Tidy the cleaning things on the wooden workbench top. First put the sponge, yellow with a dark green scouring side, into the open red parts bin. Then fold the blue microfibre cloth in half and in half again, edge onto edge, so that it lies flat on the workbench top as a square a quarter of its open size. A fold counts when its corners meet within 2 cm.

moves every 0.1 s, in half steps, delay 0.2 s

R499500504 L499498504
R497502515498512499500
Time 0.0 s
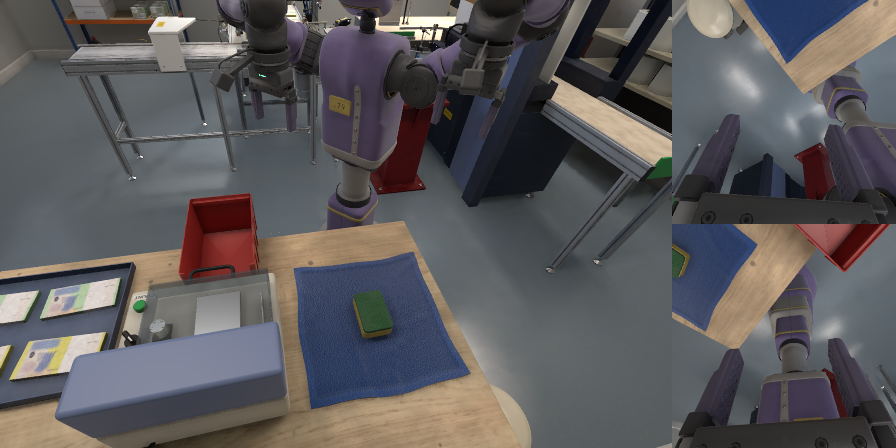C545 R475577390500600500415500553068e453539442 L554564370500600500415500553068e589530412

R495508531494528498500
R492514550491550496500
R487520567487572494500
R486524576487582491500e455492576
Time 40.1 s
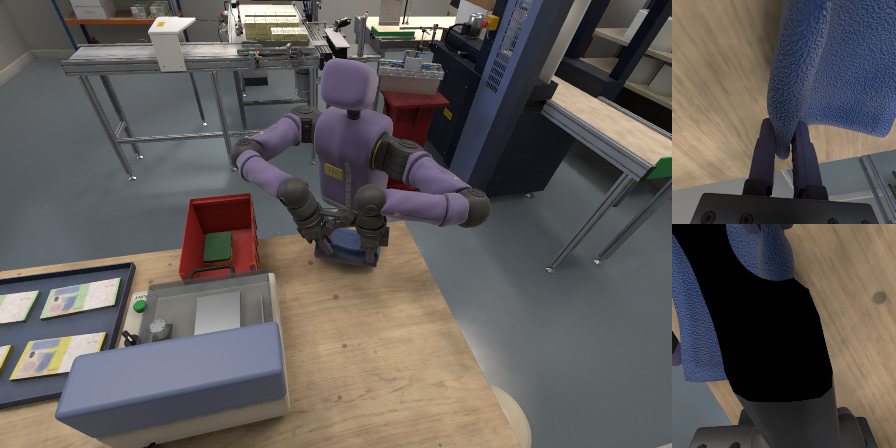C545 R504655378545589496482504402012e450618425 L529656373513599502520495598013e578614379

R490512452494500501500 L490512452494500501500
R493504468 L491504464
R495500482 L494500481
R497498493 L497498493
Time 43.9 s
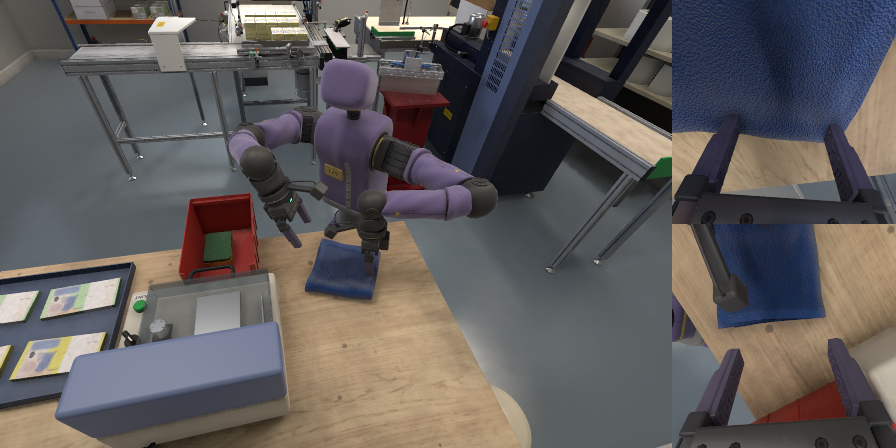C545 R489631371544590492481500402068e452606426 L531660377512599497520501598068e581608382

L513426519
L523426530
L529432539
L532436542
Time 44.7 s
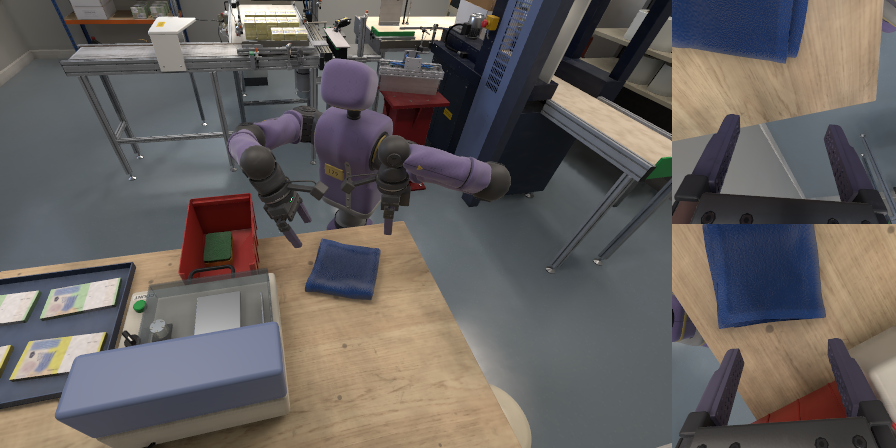C545 R489631371544590492481500402068e452606426 L539634387511599496520502598068e587602388

hold
hold
R504512515501502506500 L499498504
R509528526502506514500
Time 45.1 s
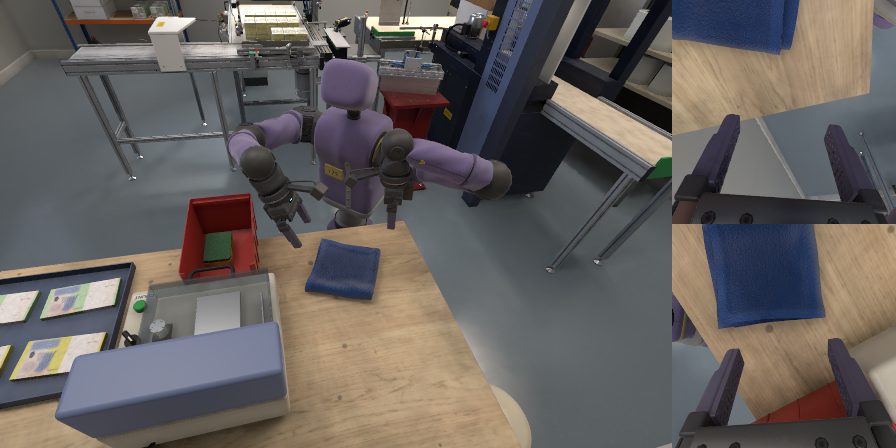C545 R489631371544590492481500402068e452606426 L540632388511599497520501598068e588602389

R512546538504510522500
R517558546507512529500
R517562549508512530500
R517562549508512530500
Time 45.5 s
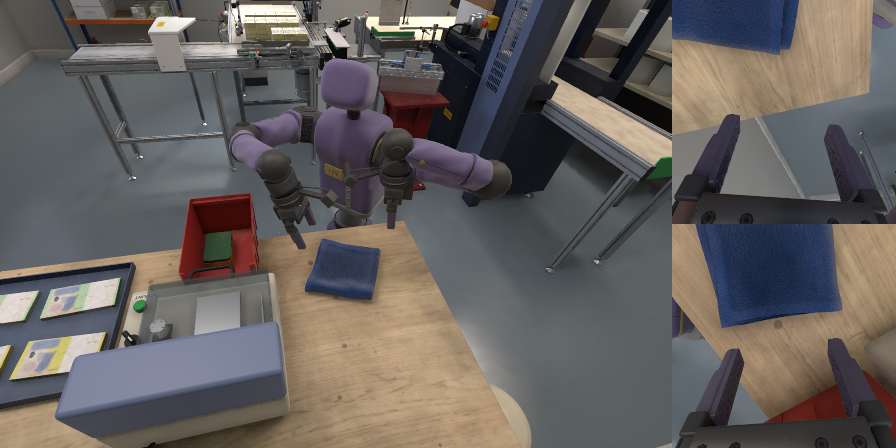C545 R491639376531595492475500403068e449607428 L540632388512599497520501598068e588602389

R517560549507512529500
R517554546507510529500
R510538534505508521500
R507524522504506512500
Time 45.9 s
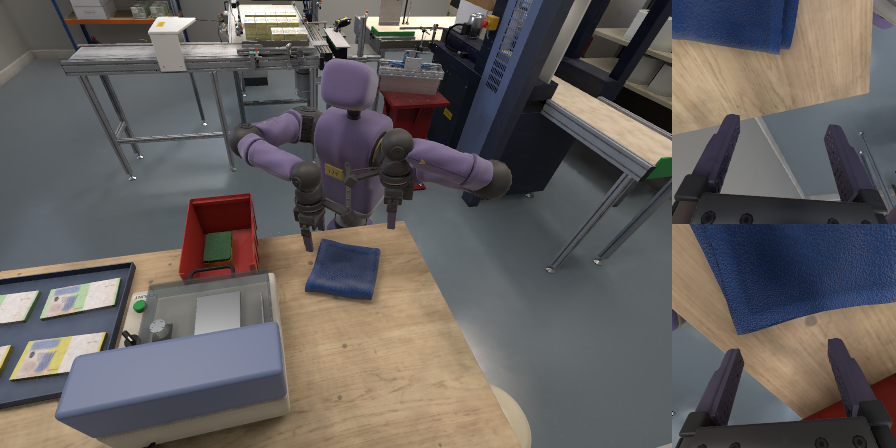C545 R495653386508600496467498406068e449608427 L540632388512599497520501598068e588602389

R504510512
R500502507500500503500
R498498503
hold
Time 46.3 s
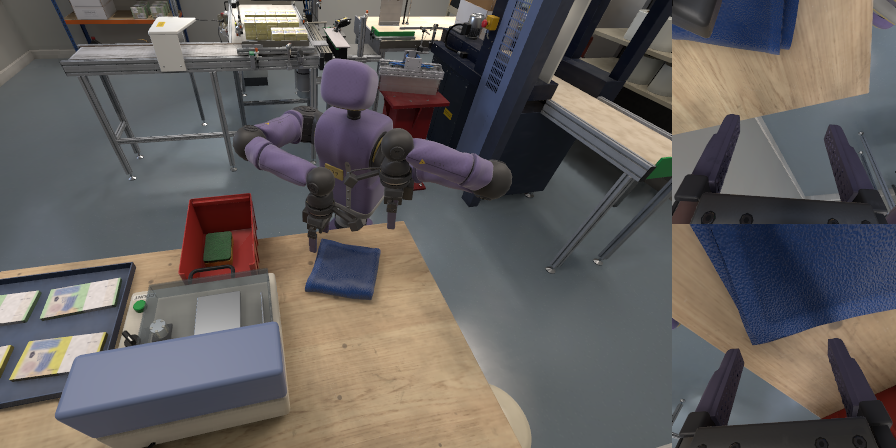C545 R497658390499600498464498407068e452608425 L540632388512599497520501598068e588602389

R500500503500500497500
R498506503499498492500
R495512504496494488500
R494518505497492483500
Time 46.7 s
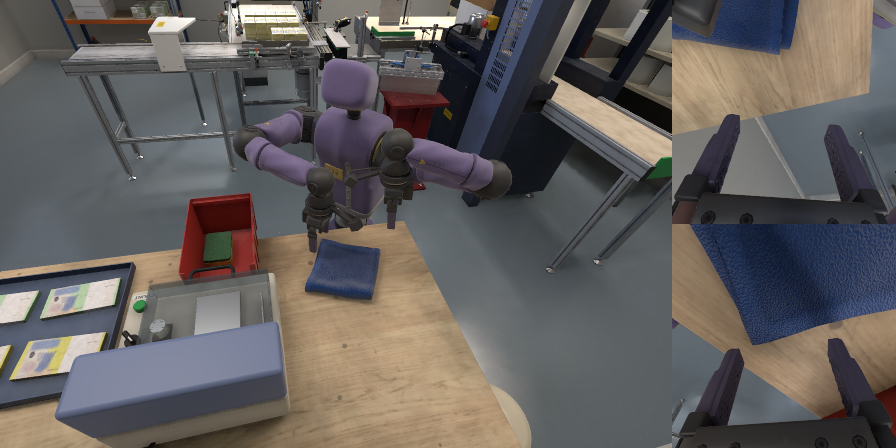C545 R497658390500600498464498407068e452608425 L540632388511599497520501598068e588602389

R495522504497492481500
R500522503498494486500
R505520503
R505516503
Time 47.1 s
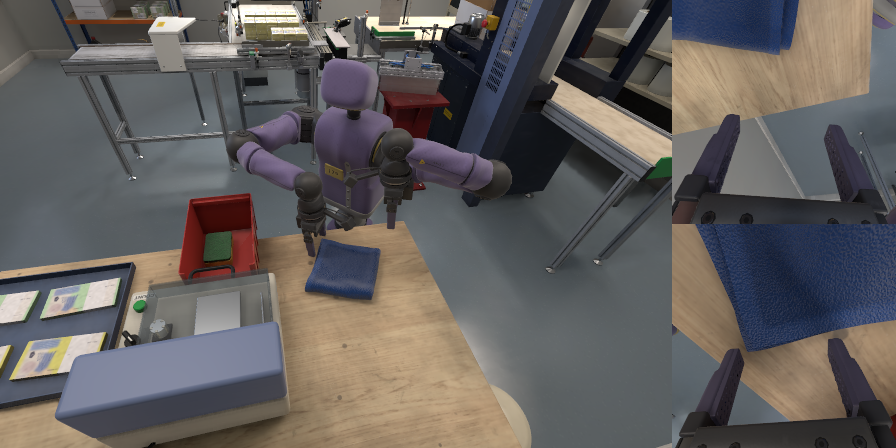C545 R496663390513599496469500405068e447613428 L540632388511599497520501598068e588602389

R503510502
hold
hold
hold
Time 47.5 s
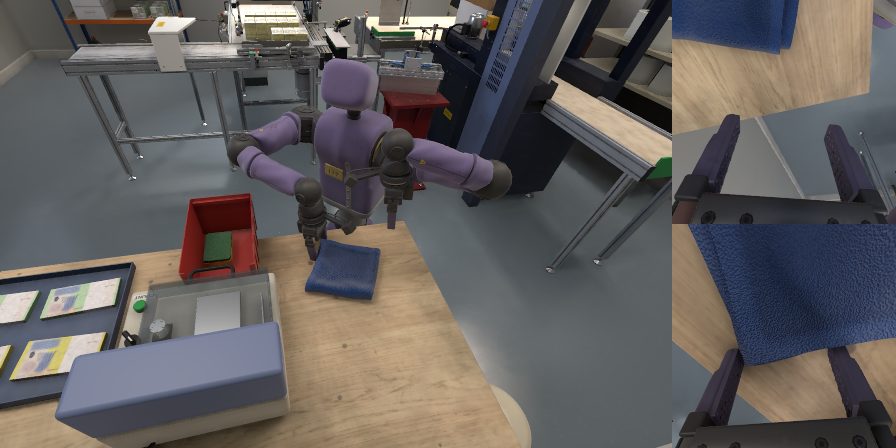C545 R497666390514599496469500405068e447615428 L540632388511599497520501598068e588602389

R498500503
R498502503
R498502503
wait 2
R498500503500500500490
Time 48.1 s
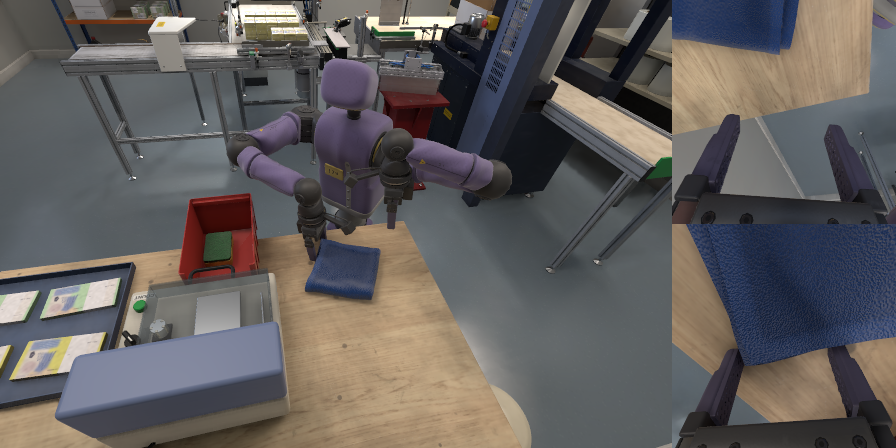C545 R496666390514599495469500405068e446616428 L540632388511599497520501598068e588602389

R498500503500500500490
R499500504500500500490
R500502503502500501490
hold
R499500504500500500500
hold
